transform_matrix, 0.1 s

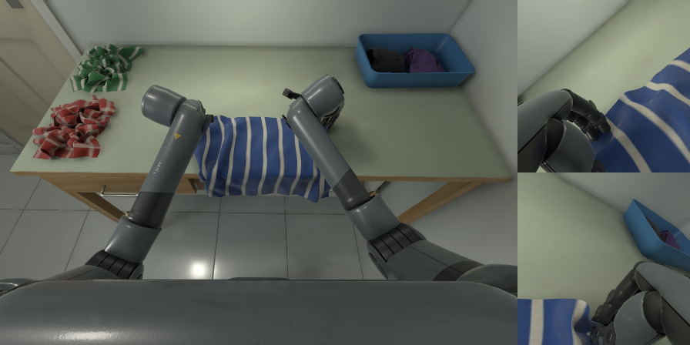R 609 -187 817, 0 0 -100, 82 -57 0, 0, tips 16 34 123, 23 46 124, 6 48 125, -13 48 121. L 583 183 817, -1 0 -100, -100 -1 1, 50, tips 17 -14 123, 27 -79 125, 6 -81 125, -16 -80 121. Base. Head 0 60. Camera 115 0 1370, 50 0 -87, 0 -100 0
right matrix: 0.572 0.820 0.003 0.609 0.820 -0.572 0.001 -0.187 0.003 0.002 -1.000 0.817; gripper: 0.000; thumb: 0.016 0.034 0.123; index: 0.023 0.046 0.124; middle: 0.006 0.048 0.125; ring: -0.013 0.048 0.121
left matrix: 0.007 -1.000 -0.008 0.583 -1.000 -0.007 -0.002 0.183 0.002 0.008 -1.000 0.817; gripper: 0.050; thumb: 0.017 -0.014 0.123; index: 0.027 -0.079 0.125; middle: 0.006 -0.081 0.125; ring: -0.016 -0.080 0.121
base: 0.000 0.000 0.000
head: 0.002 1.051

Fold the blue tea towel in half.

right matrix: 0.573 0.820 0.004 0.610 0.820 -0.573 0.001 -0.187 0.003 0.003 -1.000 0.815; thumb: 0.020 0.062 0.112; index: 0.022 0.032 0.117; middle: 0.006 0.039 0.120; ring: -0.012 0.048 0.121
left matrix: 0.007 -1.000 -0.003 0.582 -1.000 -0.007 -0.002 0.183 0.002 0.003 -1.000 0.815; gripper: 0.044; thumb: 0.017 -0.018 0.123; index: 0.027 -0.074 0.125; middle: 0.006 -0.082 0.125; ring: -0.016 -0.075 0.121
